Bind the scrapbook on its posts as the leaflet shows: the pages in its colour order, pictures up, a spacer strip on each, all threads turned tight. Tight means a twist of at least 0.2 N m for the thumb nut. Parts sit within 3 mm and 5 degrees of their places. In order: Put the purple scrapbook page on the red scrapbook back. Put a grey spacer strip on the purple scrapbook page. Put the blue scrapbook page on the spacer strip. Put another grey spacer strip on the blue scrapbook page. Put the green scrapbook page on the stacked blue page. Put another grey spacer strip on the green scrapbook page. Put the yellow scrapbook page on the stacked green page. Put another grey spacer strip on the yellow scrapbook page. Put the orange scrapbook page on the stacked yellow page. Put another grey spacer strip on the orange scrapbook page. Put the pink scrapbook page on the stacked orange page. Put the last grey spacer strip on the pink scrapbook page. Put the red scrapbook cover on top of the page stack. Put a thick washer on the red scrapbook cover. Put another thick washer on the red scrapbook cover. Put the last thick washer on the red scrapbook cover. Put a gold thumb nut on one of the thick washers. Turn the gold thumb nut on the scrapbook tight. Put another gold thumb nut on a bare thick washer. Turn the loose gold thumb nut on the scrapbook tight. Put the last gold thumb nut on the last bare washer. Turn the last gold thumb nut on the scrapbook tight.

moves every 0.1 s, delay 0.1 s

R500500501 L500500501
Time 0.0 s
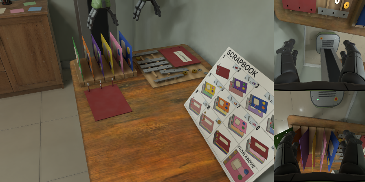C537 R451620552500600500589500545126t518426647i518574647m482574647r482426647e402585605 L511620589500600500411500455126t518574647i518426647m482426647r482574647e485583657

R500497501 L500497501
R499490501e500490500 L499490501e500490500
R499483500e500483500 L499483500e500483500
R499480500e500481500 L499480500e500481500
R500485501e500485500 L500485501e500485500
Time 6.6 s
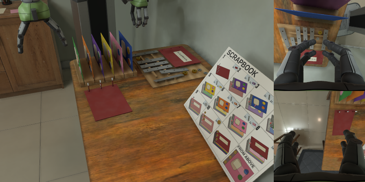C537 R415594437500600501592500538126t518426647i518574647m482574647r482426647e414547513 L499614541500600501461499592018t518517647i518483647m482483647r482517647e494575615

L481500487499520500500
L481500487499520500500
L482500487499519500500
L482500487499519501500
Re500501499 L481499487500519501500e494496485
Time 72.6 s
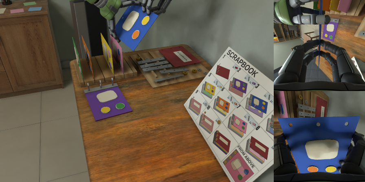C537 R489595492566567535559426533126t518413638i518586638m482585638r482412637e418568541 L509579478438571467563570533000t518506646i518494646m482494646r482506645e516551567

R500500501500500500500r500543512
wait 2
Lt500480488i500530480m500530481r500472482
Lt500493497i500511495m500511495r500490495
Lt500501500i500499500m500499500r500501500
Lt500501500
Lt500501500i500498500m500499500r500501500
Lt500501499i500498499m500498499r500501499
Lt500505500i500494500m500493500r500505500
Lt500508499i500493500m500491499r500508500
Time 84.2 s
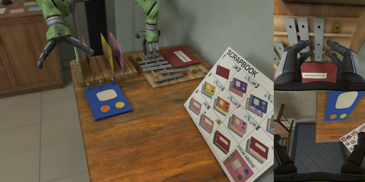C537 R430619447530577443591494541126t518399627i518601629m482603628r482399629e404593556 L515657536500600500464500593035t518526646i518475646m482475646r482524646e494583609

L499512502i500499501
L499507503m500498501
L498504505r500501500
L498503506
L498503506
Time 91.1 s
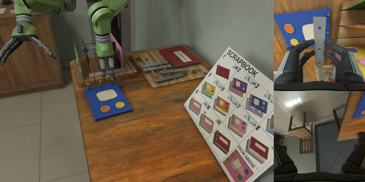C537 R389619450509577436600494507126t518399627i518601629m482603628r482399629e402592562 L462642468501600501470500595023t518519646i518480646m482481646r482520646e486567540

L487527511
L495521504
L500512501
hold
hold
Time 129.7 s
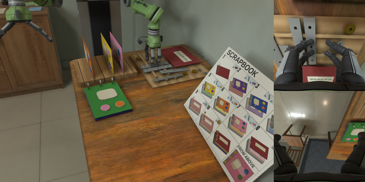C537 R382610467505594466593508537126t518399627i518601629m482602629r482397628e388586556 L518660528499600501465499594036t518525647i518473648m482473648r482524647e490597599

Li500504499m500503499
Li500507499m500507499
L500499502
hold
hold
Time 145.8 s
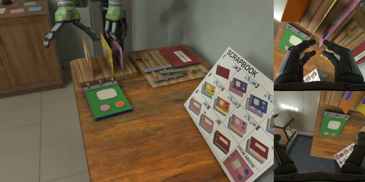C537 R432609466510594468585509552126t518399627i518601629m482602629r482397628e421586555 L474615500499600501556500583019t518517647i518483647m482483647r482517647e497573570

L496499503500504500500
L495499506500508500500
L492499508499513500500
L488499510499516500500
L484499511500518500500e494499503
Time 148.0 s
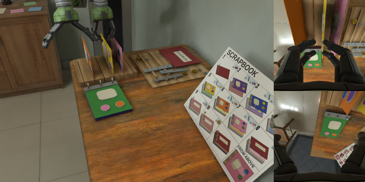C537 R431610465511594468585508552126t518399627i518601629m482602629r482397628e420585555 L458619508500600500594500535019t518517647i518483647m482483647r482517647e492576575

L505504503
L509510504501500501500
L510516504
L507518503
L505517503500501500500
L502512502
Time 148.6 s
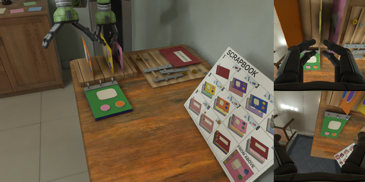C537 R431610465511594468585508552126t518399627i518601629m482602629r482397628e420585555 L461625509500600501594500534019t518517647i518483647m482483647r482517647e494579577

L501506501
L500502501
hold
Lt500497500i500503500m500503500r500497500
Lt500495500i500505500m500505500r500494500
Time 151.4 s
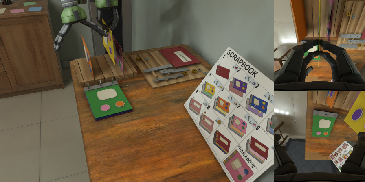C537 R443608466521596482584492554126t518399627i518601629m482602629r482397628e422580549 L466600497500600501594500534000t518504645i518493646m482494646r482505646e493563567

R524496503508498493500 L515458474499499502500
R524496503508498493500 L526469474496498506500
R525497503508499494500 L537481474494497511500
R526496503508498494500m500504496 L544496478492496514500
R525496502507498494500m500506495 L546508482491495515500
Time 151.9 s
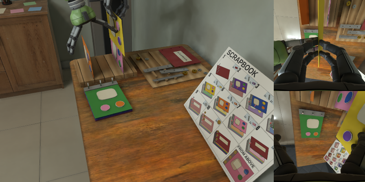C537 R456607467532595497580475554126t518399627i518601629m482598632r482397628e425573543 L478584483489599496592512537000t518504645i518493646m482494646r482505646e498550557

R525496502508498493500m500507494 L547515485491495516500
R523497503508498493500m500504497 L546515485492495516500
R523497502508499494500m500501499 L546514485492495516500
R523497502508499494500 L546515485491495516500
R523497502508498493500m500499501 L546515485491495516500
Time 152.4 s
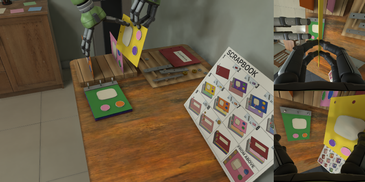C537 R469606468542590512575458551126t518399627i518601629m482603628r482397628e428567536 L502591474463590479581543541000t518504645i518493646m482494646r482505646e516562558

R524497503507498493500 L546515485492495516500
R524496502507499494500 L542513486492495515500
R524496502508499494500 L536511488493495513500
R523497503508499493500 L527508491495496510500
R522498503508499493500 L517506495496498506500
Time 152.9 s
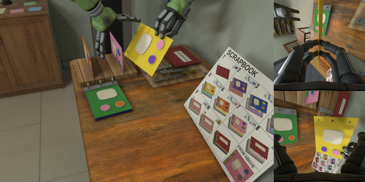C537 R482604469551582526568443546126t518399627i518601629m482602629r482397628e432561529 L523598465443574464563567539000t518504645i518493646m482494646r482505646e532569559

R522497502507499494500 L508503498498499503500
R522498503507498494500
R521502505506499495500
R518506506504500496500 L499499502
R514507507502500498500
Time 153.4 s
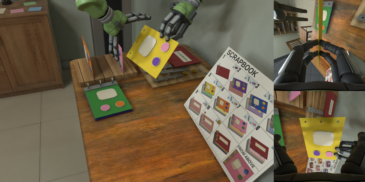C537 R494604471558572538561431539126t518399627i518601629m482602629r482397628e436558522 L527600464441571462559571539000t518504645i518493646m482494646r482505646e535569559

R511507507
R507507506e504509501
R504506505
hold
Lt500476485i500537473m500538472
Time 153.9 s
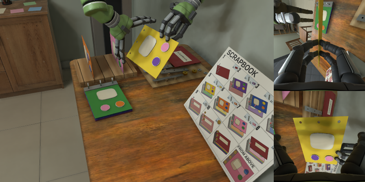C537 R499608473559571539560430538126t518399627i518601629m482602629r482397628e438561523 L527600464441571462559570539000t518504645i518493646m482494646r482505646e535570559

Le500491501
Re501500498 Le500490500
hold
hold
hold
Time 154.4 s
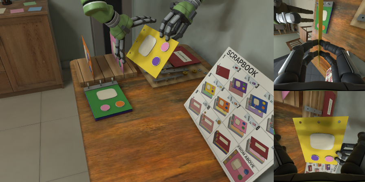C537 R499608473559571539560430538126t518399627i518601629m482602629r482397628e438561523 L526600464441571462559570539000t518504645i518493646m482494646r482505646e535567559

R500499501
hold
hold
hold
R504505505501500498500i500499500
R509510507501500496500t500501501i500501500m500499501r500501501
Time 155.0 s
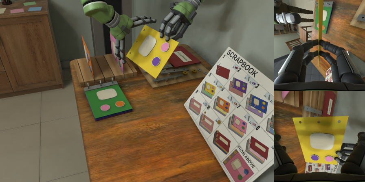C537 R499608473559571539560430538126t518399627i518601629m482602629r482397628e438561523 L527600464441571462559570539000t518504645i518493646m482494646r482505646e535567559

R513514509502500495500i500501500
R514514509502499495500t500501500i500501499
R512512508502499496500
R509509506501500497500
R505505504
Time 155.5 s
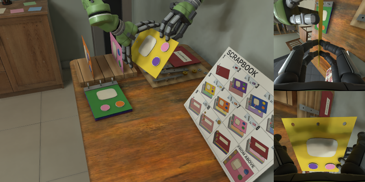C537 R505615477563565542554424536126t518400628i518601630m482601630r482398629e440565523 L527600464441571462559570539000t518504645i518493646m482494646r482505646e535567559

hold
hold
Rt500504504i500497502m500498501r500503501
Rt500510509i500491506m500491505r500509505
Rt500513511i500487508m500488507r500512507
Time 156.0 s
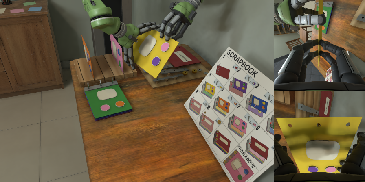C537 R507616477564564542553423536126t518402629i518599631m482600630r482400630e440567524 L526599464441571462560570539000t518504645i518493646m482494646r482505646e535567559

Rt500512509i500488508m500488507r500513508
Rt500505504i500490506m500489507r500512508
Rt500503501i500490505m500496502r500505503
Rt500514506i500473511m500480509r500520509
Rt500526510i500457513m500463512r500538512
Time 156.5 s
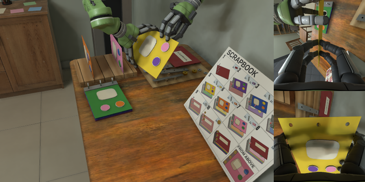C537 R507616477565564542553423536126t518412637i518588638m482588637r482411637e440567524 L527600464441571462560570539000t518505645i518493646m482494646r482505646e535567559

Rt500529510i500453512m500459512r500544512
Rm500461511
Rt500529509
R500500502500500500500t500528509
hold
Lt500482489i500530481m500531480r500471481
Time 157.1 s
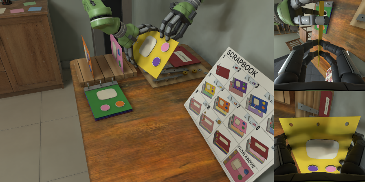C537 R507616477565564542553423536126t518414638i518585638m482585638r482413637e440567524 L527600464441571462560570539000t518505645i518493646m482494646r482505646e535567559

R499499502 Lt500494497i500511495m500512495r500489495
Lt500501500i500499500m500499500r500501500
Lt500501500m500499500
Lt500501500i500498500m500499500r500501500
Lt500501499i500498499m500499499r500501499
Lt500505499i500494499m500495499r500506499
Lt500509500i500493500m500492499r500509499
Lm500493500r500510500
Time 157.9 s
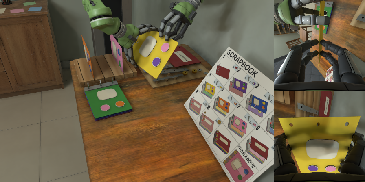C537 R507616477565564542553423536126t518413638i518585638m482585638r482413637e440567524 L527599464441571462559571539006t518510645i518489645m482489646r482510646e535567559

Lt500504501i500497501r500505501
Lr500501501
Rt500529510i500457511m500464511
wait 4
L498499502
hold
hold
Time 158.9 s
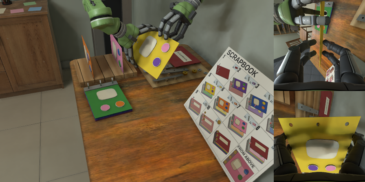C537 R507616477565564542553423536126t518413638i518585638m482585638r482413637e440567524 L526599464441571462559571539016t518516646i518484646m482484646r482516647e535567560

hold
R494507498
R488515494500500501500
R480520491498501504500
R474521490495502508500 L499500501t500503500i500497500m500497500r500503500
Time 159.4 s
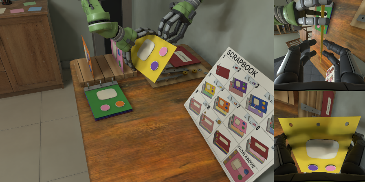C537 R502622475563566541555424536126t518413638i518585638m482585638r482413637e439567522 L526599464441571462559571539016t518516646i518484646m482484646r482516647e535568560

R471519492493503512500 L498503505502497499500t500509500i500491500m500491500r500509500
R471514494492503515500 L498506510504494498500t500511500i500488500m500489500r500512500
R471512495491503516500 L498511516506490498500t500509500
R472512496491503517500 L499514519507487498500r500505500
R472513495492504517500 L498517521509486497500
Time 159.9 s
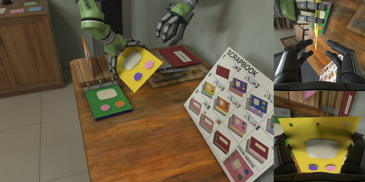C537 R488631470548582529571443541126t518413638i518585638m482585638r482413637e436571525 L526603468447575460556566550038t518527646i518473647m482474646r482527647e533571563

R472513494492504517500t500530510i500458511m500465510 L498518521510485497500
R472514494491503516500 L498519522510485497500
R473514494491503516500 L498518522509485497500
R472514494491503517500 L497518522509485496500
R472514494491504517500 L497519522510485496500
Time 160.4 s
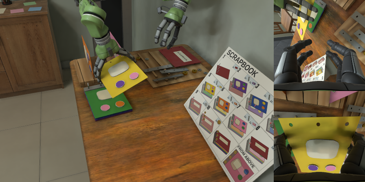C537 R473639466523596513587473542126t518413638i518585638m482585638r482413638e435576531 L525613479462584461542553573040t518528646i518472647m482473646r482528647e526578575

R474517495491504516500 L498519522510484497500
R476522495492503515500 L498518521510485497500
R482528496494502511500 L498517519509486497500
R489531498496501507500 L499515517508488498500
R495528500 L499511513506491498500
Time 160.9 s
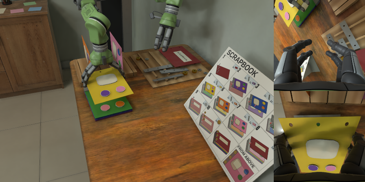C537 R460651462499600501592500539126t518413638i518585638m482585638r482413638e436582535 L525623490477592468522537590040t518528646i518472647m482472646r482528647e521581583

R498521501499500502500 L499507509504494498500
R500510501 L499503505502497499500
R500502501
hold
hold
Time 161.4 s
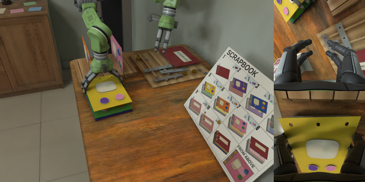C537 R459658462497600500592503539126t518413638i518585638m482585638r482413638e436584535 L525626493481594471515532593040t518528646i518472647m482472646r482528647e519582586

hold
Rt500531510i500459511
hold
R501499501
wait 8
R499499501499500500500
R499500501
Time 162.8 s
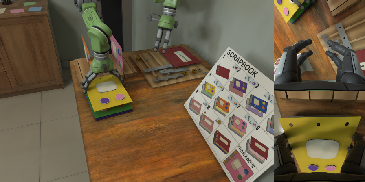C537 R459658462497600499592503539126t518414638i518586638m482585638r482413638e436584535 L525626493481594471516532593040t518528646i518472647m482472646r482528647e520582585

R499502502
R500502501
R500502501
R500502501
R499504501
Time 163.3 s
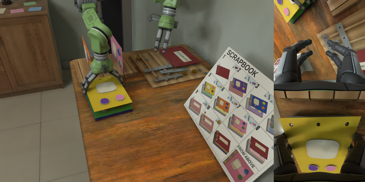C537 R459659462497600499592503539126t518414638i518586638m482585638r482413638e436584535 L525626493481594471516532593040t518528646i518472647m482472646r482528647e520582585

R500505501
R500508501
R500510501
R499511501
R500509501
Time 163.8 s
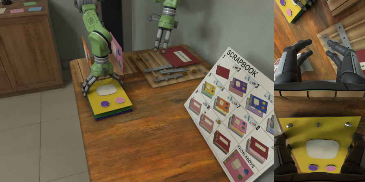C537 R459664462497600499592503539126t518414638i518586638m482585638r482413638e437585534 L525626493481594471516532593040t518528646i518472647m482472646r482528647e520582585

R500507502e501504498
R500503501
L500500502
R500500501
hold
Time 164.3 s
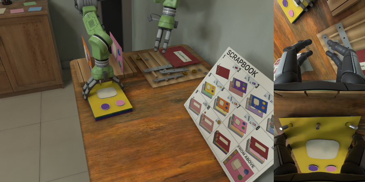C537 R459667462497600499592504539126t518414638i518586638m482586638r482413638e437586534 L525626493481594471516532593040t518528646i518472647m482472646r482528647e520583585

hold
Rt500524509i500469511m500474510r500530511
Rt500508504i500490505m500491504r500510505
Rt500499500i500501500m500501500r500499500
Rt500499499i500501499r500499499
Rt500499498i500501499m500501499r500499499
Rt500499498i500501499m500502499r500499499
Rt500494495i500506497m500507497r500494497
Rt500488490i500513493m500513493r500488493
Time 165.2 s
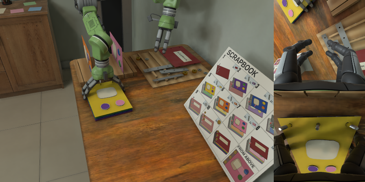C537 R459667462497600499592503539126t518410635i518590636m482590636r482409635e437586534 L525626493481594471516532593040t518528646i518472647m482472646r482528647e520583585

Rt500490492
Rt500495497i500506497m500506496r500495497
R500497501i500499500m500500499r500501500 L500500501500499500500
R499488501i500498501m500499501r500502501 L499503504502497499500
R499477501t500499499i500501499m500501499r500499499 L499506509503494499500
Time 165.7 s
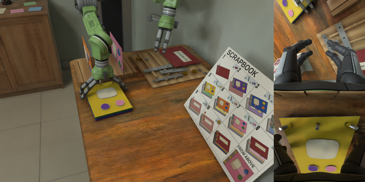C537 R459666462497600499592504539126t518400628i518600630m482600630r482400630e436586535 L525627493481594471515532594040t518528646i518472647m482472646r482528647e519583586

R497464500r500497498 L499510514505491498500
R493456500499500499500 L499514517507488497500
R481455496495500498500 L499516518509487497500
R468459492493500497500 L498518519509486497500
R460463490491500496500 L498518519509485497500
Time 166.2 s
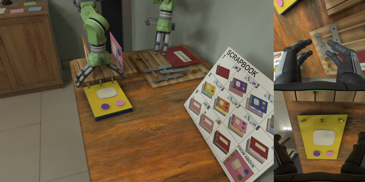C537 R454647461499600493592504539126t518399627i518602629m482601629r482398629e431585540 L524634501490597480497520598040t518528646i518472647m482472646r482528647e517584589

R457464489490500496500 L498518520509485497500
R457465489490500496500 L499518519509485497500
R459465489490500496500 L499519519509485497500
R462467490491500497500 L500519517508487497500
R466471491492500497500 L500519515507489498500
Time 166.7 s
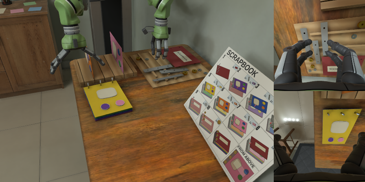C537 R435630454507597477592503539126t518399627i518602629m482601629r482398628e423586544 L524643510498600493474506596040t518528646i518472647m482472646r482528647e516584591

R474478494494500498500 L500519510505493499500
R483484496496500499500 L500516504
R492491498498500499500 L500510502500499500500
hold
R500499502499500500500
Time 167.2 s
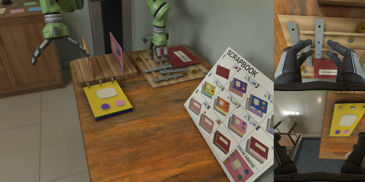C537 R423620450511594468592503539126t518399627i518602629m482601629r482398628e418584544 L524652514500600500463500593040t518528646i518472647m482472646r482528647e515585591

hold
hold
hold
hold
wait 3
L500508502500501500500t500498500i500502500m500501500r500499500
